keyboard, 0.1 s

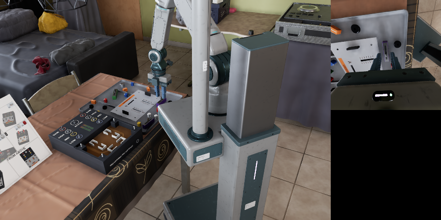R -69 780 1297, 0 100 0, 84 0 -55, 27. Base. Camera 842, -3 56 83, 100 6 0

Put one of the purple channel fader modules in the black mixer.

> f9
